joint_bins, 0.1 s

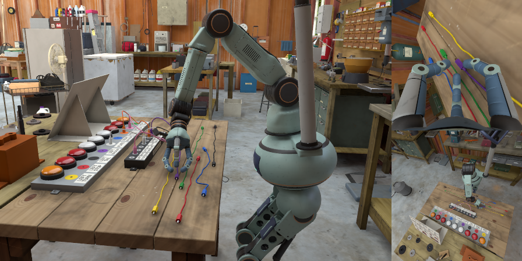R joints -17 34 120 85 47 25, 357 315 35, -7 77 -64, 4 -64 -77, 28, tips 0 -22 147, 19 11 147, -19 11 147. Torso joints 266. Base. Camera 200 1369 464, 9 -96 -27, -100 -9 1

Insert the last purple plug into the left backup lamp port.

127 130 127 130 128 126 51 128 128 128 128 128 128 128 128 128 128 128 128 128
